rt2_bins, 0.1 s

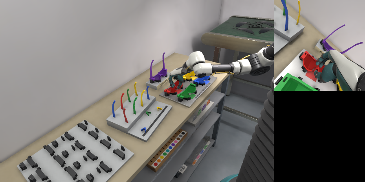R 434 -468 43, 2 -2 -100, 72 -69 3, 19, tips 15 29 124, 24 62 126, 6 63 126, -10 40 65, -21 38 58. Base. Camera 690 496 697, -2 -83 -56, -99 8 -9

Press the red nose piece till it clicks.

0 128 129 132 128 128 128 209 128 128 128 128 128 128 128 128 128 128 128 128 128 128 128 128 128 128
